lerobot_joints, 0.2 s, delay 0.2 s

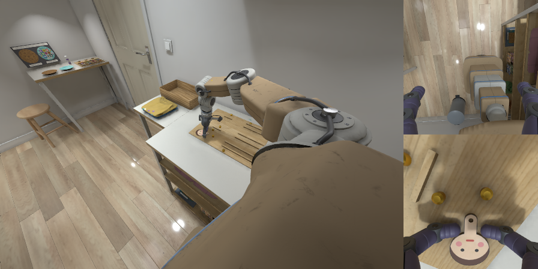R joints 81 47 -107 46 -67 12 -27, 427 -526 5, 0 0 -100, -49 87 0, 25, tips 0 -21 131, 0 20 131. L joints 156 0 -136 82 -58 70 -106, 384 142 410, 0 0 -100, 0 -100 0, 126, tips 0 75 146, 0 -74 147. Torso joints 512. Base. Head -50 45. Camera 73 -65 584, 45 -54 -71, -77 -64 0
{"right_j1.pos": 81.4, "right_j2.pos": 47.3, "right_j3.pos": -107.3, "right_j4.pos": 46.4, "right_j5.pos": -67.2, "right_j6.pos": 11.7, "right_j7.pos": -26.6, "right_grip.pos": 19, "right_thumb_x.pos": 0.0, "right_thumb_y.pos": -21.0, "right_thumb_z.pos": 130.5, "right_index_x.pos": 0.0, "right_index_y.pos": 20.1, "right_index_z.pos": 131.0, "left_j1.pos": 155.7, "left_j2.pos": -0.1, "left_j3.pos": -136.0, "left_j4.pos": 82.1, "left_j5.pos": -58.4, "left_j6.pos": 69.6, "left_j7.pos": -105.7, "left_grip.pos": 100, "left_thumb_x.pos": 0.0, "left_thumb_y.pos": 74.6, "left_thumb_z.pos": 146.0, "left_index_x.pos": 0.0, "left_index_y.pos": -74.0, "left_index_z.pos": 146.6, "t1.pos": 512.4, "forward.pos": 0.0, "left.pos": 0.0, "turn_left.pos": 0.0, "pan.pos": -50.1, "tilt.pos": 45.0}

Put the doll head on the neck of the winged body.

{"right_j1.pos": 81.4, "right_j2.pos": 47.6, "right_j3.pos": -107.2, "right_j4.pos": 46.8, "right_j5.pos": -67.1, "right_j6.pos": 11.5, "right_j7.pos": -26.5, "right_grip.pos": 11, "right_thumb_x.pos": 0.0, "right_thumb_y.pos": -15.0, "right_thumb_z.pos": 130.5, "right_index_x.pos": 0.0, "right_index_y.pos": 14.1, "right_index_z.pos": 131.0, "left_j1.pos": 155.7, "left_j2.pos": -0.1, "left_j3.pos": -136.0, "left_j4.pos": 82.1, "left_j5.pos": -58.4, "left_j6.pos": 69.6, "left_j7.pos": -105.7, "left_grip.pos": 100, "left_thumb_x.pos": 0.0, "left_thumb_y.pos": 74.6, "left_thumb_z.pos": 146.0, "left_index_x.pos": 0.0, "left_index_y.pos": -74.0, "left_index_z.pos": 146.6, "t1.pos": 512.4, "forward.pos": 0.0, "left.pos": 0.0, "turn_left.pos": 0.0, "pan.pos": -49.9, "tilt.pos": 45.0}
